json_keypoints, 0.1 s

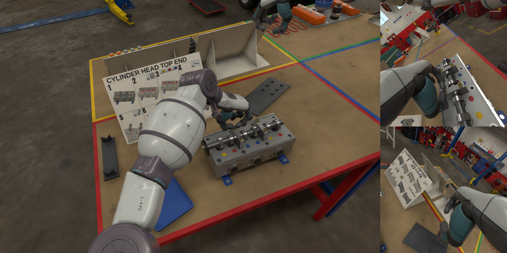R 797 -258 363, -1 0 -100, 98 20 -1, 13, tips 24 35 134, 26 82 135, 9 55 92. L 673 27 153, 0 0 -100, 18 98 0, 0, tips 23 -44 133, 31 -70 136, 9 -54 86. Base. Camera 303 428 752, 58 -35 -73, -59 -80 -9
{"right": {"points": [797.8, -257.2, 483.2, 780.9, -260.8, 363.3, 813.5, -254.3, 363.1], "thumb": [23.5, 34.7, 133.5], "index": [25.9, 82.0, 135.5], "middle": [8.5, 54.6, 92.4]}, "left": {"points": [672.4, 26.6, 273.3, 674.5, 36.4, 153.3, 670.8, 16.7, 153.3], "thumb": [23.5, -44.5, 133.5], "index": [31.4, -70.3, 135.5], "middle": [8.8, -53.9, 86.2]}, "base": [0.0, 0.0, 0.000]}

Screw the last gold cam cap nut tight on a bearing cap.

{"right": {"points": [797.8, -257.0, 483.2, 780.8, -260.6, 363.3, 813.6, -254.1, 363.1], "thumb": [23.6, 34.2, 133.5], "index": [25.5, 82.7, 135.4], "middle": [8.5, 54.7, 92.0]}, "left": {"points": [672.6, 26.6, 272.3, 674.7, 36.3, 152.3, 671.0, 16.7, 152.3], "thumb": [26.4, -62.4, 123.5], "index": [30.2, -54.1, 125.4], "middle": [8.8, -54.1, 83.5]}, "base": [0.1, -0.1, 0.000]}
